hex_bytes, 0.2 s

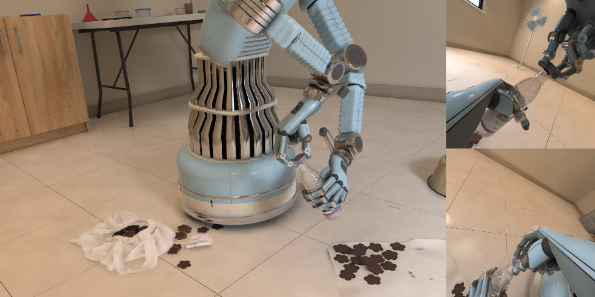R 180 389 1016, 36 93 5, -92 36 -15, 22, tips 16 69 128, 26 107 129, 6 108 129, -9 65 58, -21 62 51. L 208 512 1031, -85 53 -2, -4 -2 100, 17, tips 15 -64 128, 25 -102 127, 6 -92 128, -11 -109 122, -28 -126 107. Camera 739, -2 32 95, 100 7 0

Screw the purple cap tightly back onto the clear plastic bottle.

7ED811837800800800F09800800800800800800800800800800800800800800800800800800800800800FA7800800800800800800800800800800800800800800800
